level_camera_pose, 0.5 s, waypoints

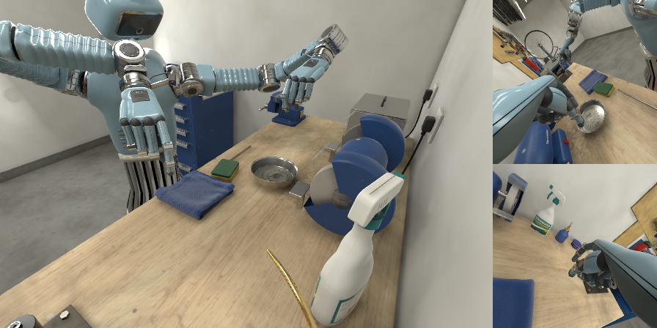R -180 267 454, 3 100 -6, 44 -7 -90, 0, tips 22 92 121, 25 145 127, 7 67 82, -9 63 72, -21 60 62. L 152 237 741, 0 100 0, 69 0 72, 12, tips 17 -63 127, 16 -114 128, 7 -70 82, -10 -63 72, -21 -61 62. Camera 447, 1 52 85, 100 -3 0
R455567363503600494544493410000t500500500i500500500m500500500r500500500l500500500 L538559435500600500569500572012t500500500i500500500m500500500r500500500l500500500

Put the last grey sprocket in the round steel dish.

done
